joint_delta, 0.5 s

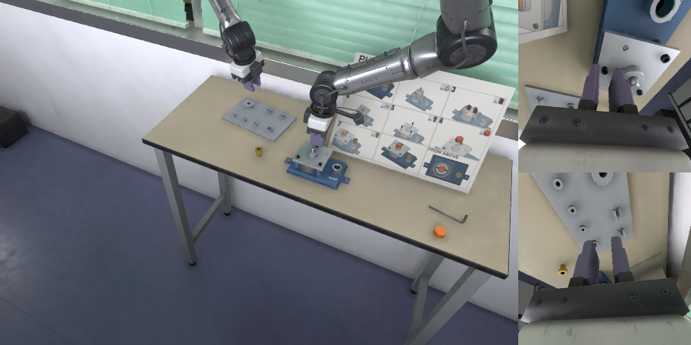R joints -38 43 -57 109 2 -60 -24, -113 -219 148, -26 3 -97, -97 0 26, 20. L joints -37 15 -57 88 -27 -58 -3, -96 58 86, 0 0 -100, 96 30 -1, 16. Torso joints 762. Base. Camera 624 460 798, -51 -45 -73, -66 75 0

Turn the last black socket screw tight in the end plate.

R500500500500500501500500 L375375727497444601957500
